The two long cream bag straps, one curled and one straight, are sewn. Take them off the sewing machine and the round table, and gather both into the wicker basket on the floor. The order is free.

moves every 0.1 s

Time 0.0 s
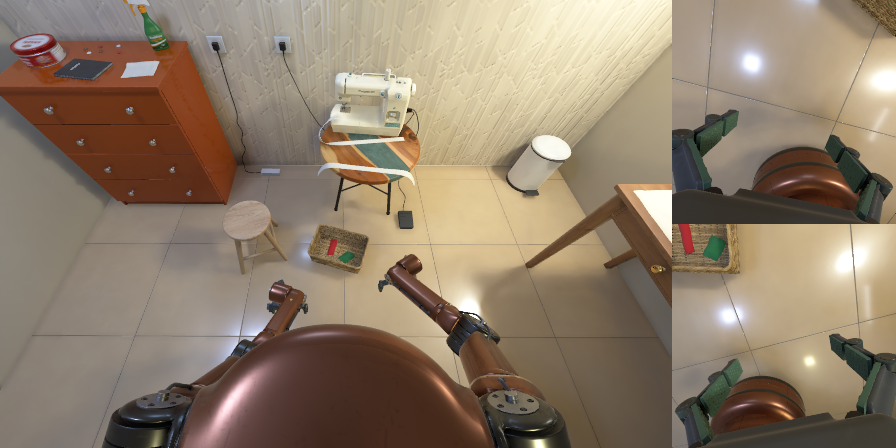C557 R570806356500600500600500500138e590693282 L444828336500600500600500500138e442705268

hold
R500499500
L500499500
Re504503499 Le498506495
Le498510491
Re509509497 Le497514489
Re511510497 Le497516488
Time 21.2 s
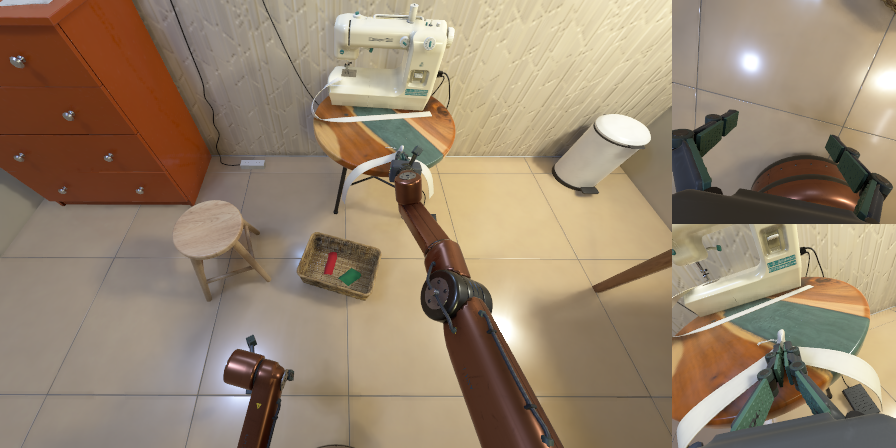C557 R560676438512539591599501486003e558633290 L444748263500600500600500500138e440701177

hold
hold
hold
hold
hold
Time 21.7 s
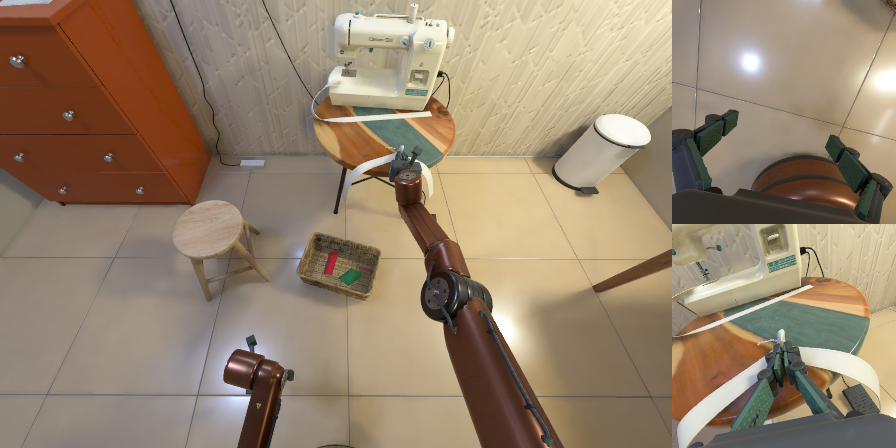C557 R560676438512539591599501486003e558633290 L444748263500600500600500500138e440701177

hold
hold
hold
hold
hold
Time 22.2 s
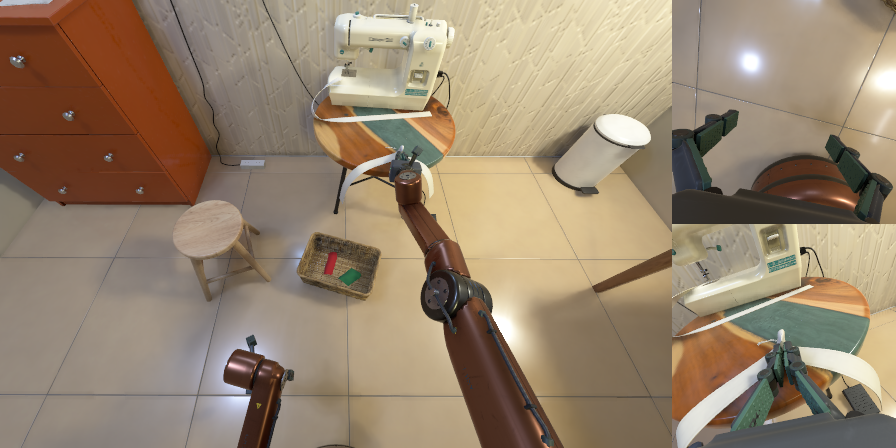C557 R560676438512539591599501486003e558633290 L444748263500600500600500500138e440701177

hold
hold
hold
hold
hold
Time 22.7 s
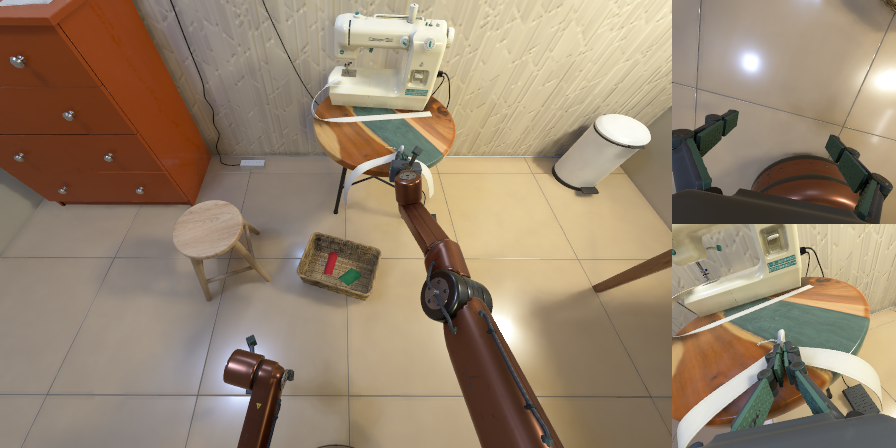C557 R560676438512539591599501486003e558633290 L444748263500600500600500500138e440701177

hold
hold
hold
hold
hold
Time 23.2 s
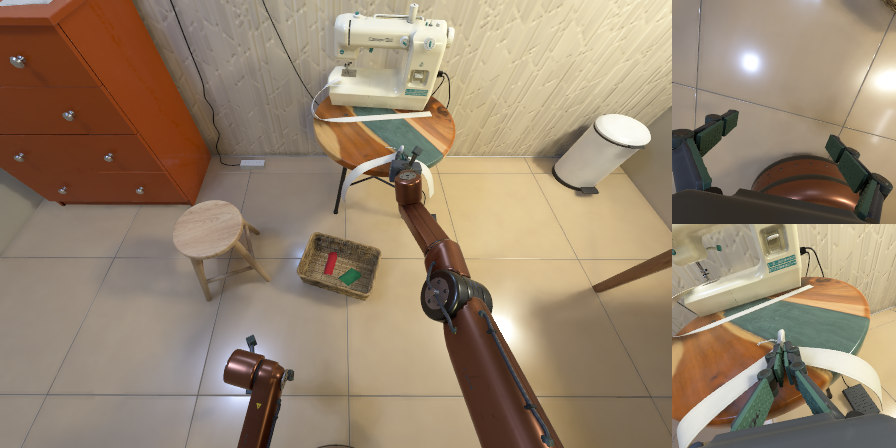C557 R560676438512539591599501486003e558633290 L444748263500600500600500500138e440701177

hold
hold
hold
hold
hold
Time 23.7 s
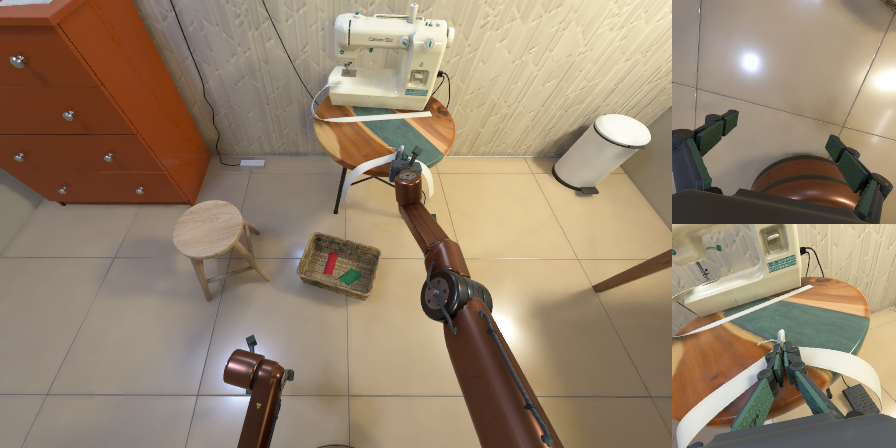C557 R560676438512539591599501486003e558633290 L444748263500600500600500500138e440701177

hold
hold
hold
hold
hold
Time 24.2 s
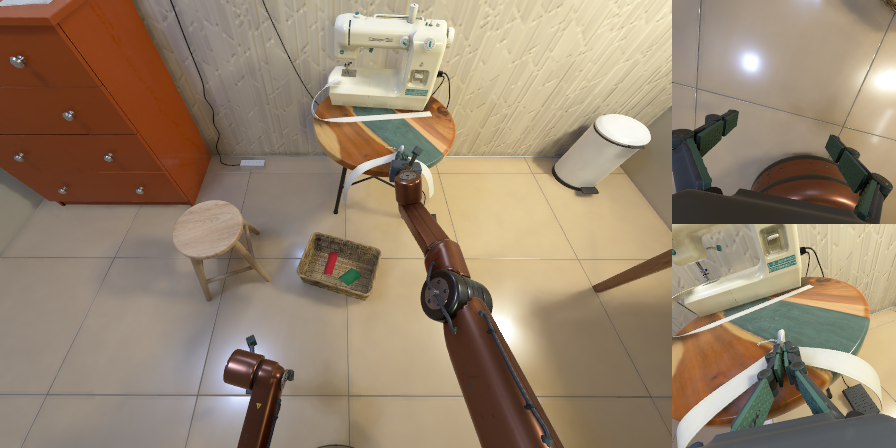C557 R560676438512539591599501486003e558633290 L444748263500600500600500500138e440701177

hold
hold
hold
hold
hold
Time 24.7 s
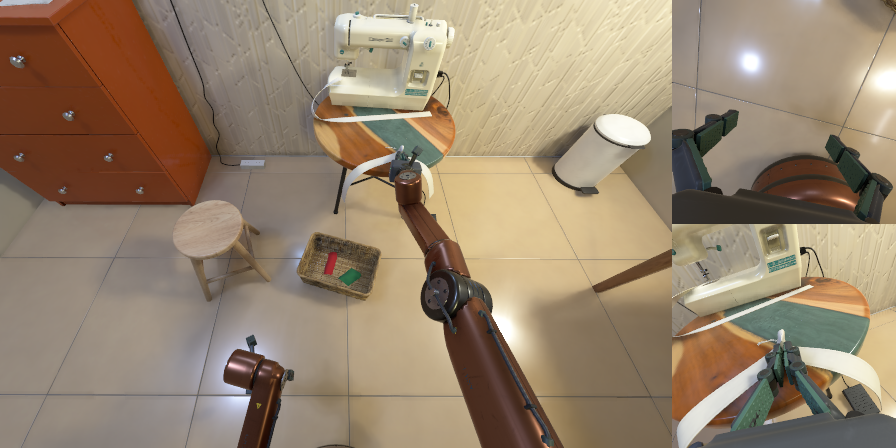C557 R560676438512539591599501486003e558633290 L444748263500600500600500500138e440701177

hold
hold
hold
hold
hold
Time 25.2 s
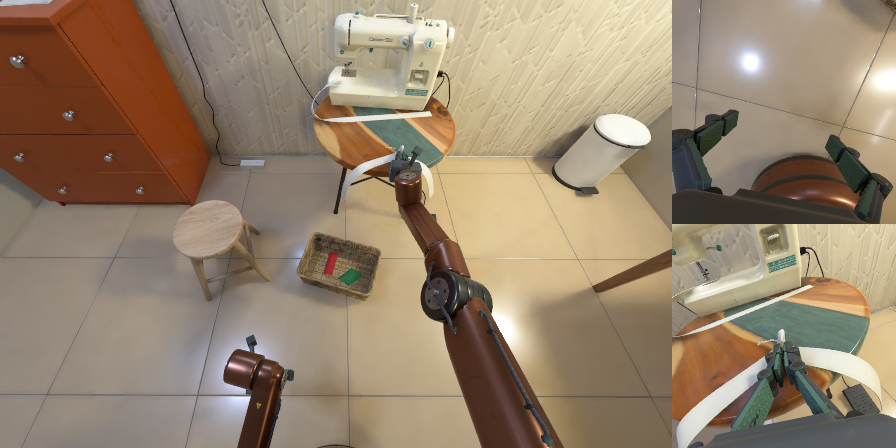C557 R560676438512539591599501486003e558633290 L444748263500600500600500500138e440701177

hold
hold
hold
hold
hold
